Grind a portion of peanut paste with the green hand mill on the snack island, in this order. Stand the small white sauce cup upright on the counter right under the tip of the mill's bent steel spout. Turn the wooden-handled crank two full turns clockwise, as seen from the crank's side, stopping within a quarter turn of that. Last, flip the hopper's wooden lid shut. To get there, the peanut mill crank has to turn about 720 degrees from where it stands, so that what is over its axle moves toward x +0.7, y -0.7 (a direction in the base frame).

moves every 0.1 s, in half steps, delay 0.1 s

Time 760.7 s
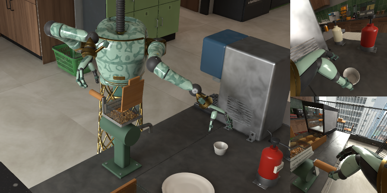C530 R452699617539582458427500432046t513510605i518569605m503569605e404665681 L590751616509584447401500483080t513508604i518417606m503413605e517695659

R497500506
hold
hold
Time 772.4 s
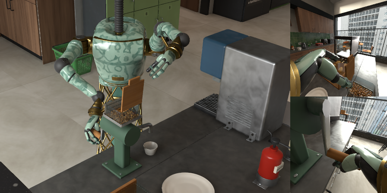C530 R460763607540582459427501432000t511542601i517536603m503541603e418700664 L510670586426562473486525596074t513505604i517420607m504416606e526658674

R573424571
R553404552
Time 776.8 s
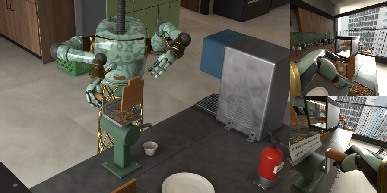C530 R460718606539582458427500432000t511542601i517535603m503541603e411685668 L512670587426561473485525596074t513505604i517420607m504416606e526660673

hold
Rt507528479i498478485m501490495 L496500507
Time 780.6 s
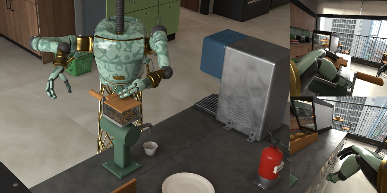C530 R422711615539582458427500432060t513503604i518576605m503575605e383686690 L484699600412548499514528595076t513505604i518417605m504415605e522662671

hold
hold
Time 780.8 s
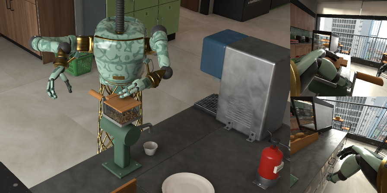C530 R422711616539582458427500432060t513503604i518576605m503575605e383686690 L484699600412547499514528595076t513505604i518417605m504416605e522662671

L520482505
L540462504
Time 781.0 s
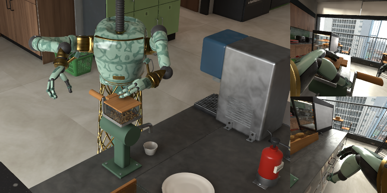C530 R422711616539582458427500432060t513503604i518576605m503575605e383686690 L484699600412547499514528595076t513505604i518417605m504416605e522662671

L554446504m500501500
L560436506m501499499
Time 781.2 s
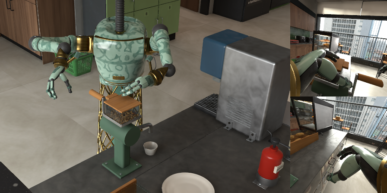C530 R422711615539582458427500432060t513503604i518576605m503575605e383686690 L488695600412548499514527595075t513505604i518417605m502418606e524661672

L560436506
L554442506m501498500
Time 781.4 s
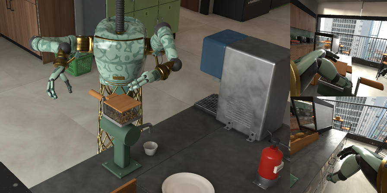C530 R422711615539582458427500432060t513503604i518576605m503575605e383686690 L495688600412548499514527595075t513505604i518417605m503418606e527659674

L544452505
L535464503
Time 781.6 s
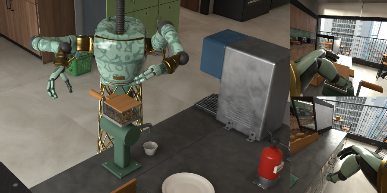C530 R422710616539582458427500432060t513503604i518576605m503575605e383686690 L501682601412548499514527595075t513505604i518417605m503417605e530658675

L520482502
hold
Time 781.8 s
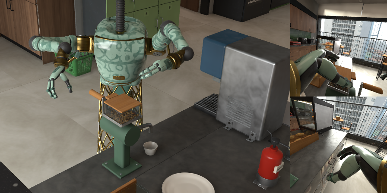C530 R422710616539582458427500432060t513503604i518576605m503575605e383686690 L505677601412548499514527595076t513505604i518417605m504416605e532659675

hold
hold
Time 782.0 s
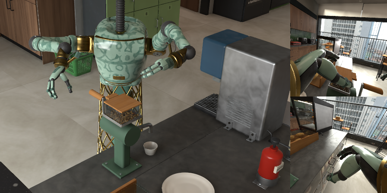C530 R422711615539582458427500432060t513503604i518576605m503575605e383686690 L505677600412548499514527595076t513505604i518417605m504416605e532659675

hold
hold
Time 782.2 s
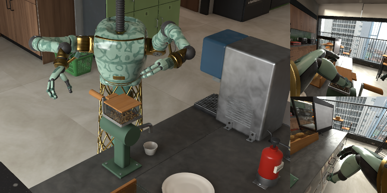C530 R422711615539582458427500432060t513503604i518576605m503575605e383686690 L505677600412548499514527595076t513505604i518417605m504416605e532659675

L502500507
hold
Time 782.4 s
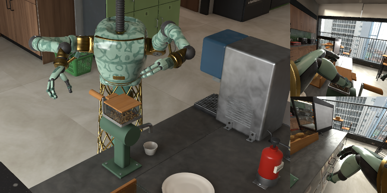C530 R422711616539582458427500432060t513503604i518576605m503575605e383686690 L505677600412548499514527595076t513505604i518417605m504416605e532659675

hold
hold
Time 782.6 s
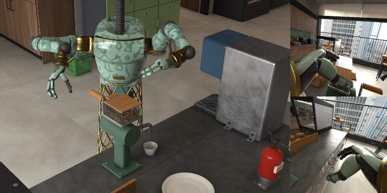C530 R422711615539582458427500432060t513503604i518576605m503575605e383686690 L505677601412548499514527595076t513505604i518417605m504416605e532658675

hold
hold
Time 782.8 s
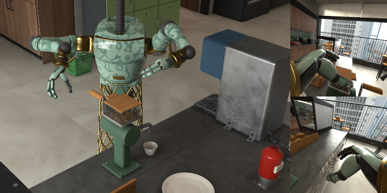C530 R422711615539582458427500432060t513503604i518576605m503575605e383686690 L505677601412548499514527595076t513505604i518417605m504416605e532658675

hold
hold
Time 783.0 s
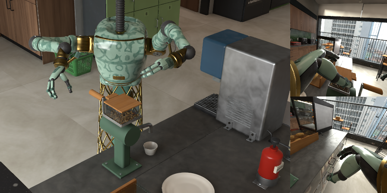C530 R422711615539582458427500432060t513503604i518576605m503575605e383686690 L505677601412548499514527595076t513505604i518417605m504416605e532658675

hold
hold
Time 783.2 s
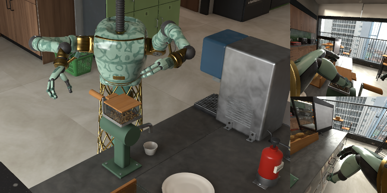C530 R422711615539582458427500432060t513503604i518576605m503575605e383686690 L505677601412548499514527595076t513505604i518417605m504416605e532658675

hold
hold
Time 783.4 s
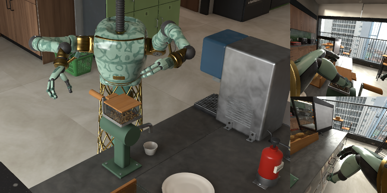C530 R422711615539582458427500432060t513503604i518576605m503575605e383686690 L505677601412548499514527595076t513505604i518417605m504416605e532658675

hold
hold
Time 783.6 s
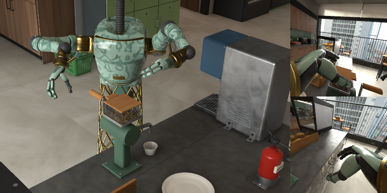C530 R422711615539582458427500432060t513503604i518576605m503575605e383686690 L505677601412548499514527595076t513505604i518417605m504416605e532658675

hold
hold
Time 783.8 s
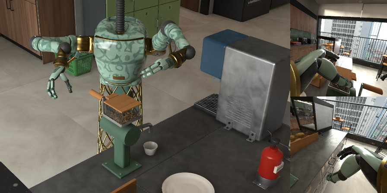C530 R422711615539582458427500432060t513503604i518576605m503575605e383686690 L505677601412548499514527595076t513505604i518417605m504416605e532658675

done
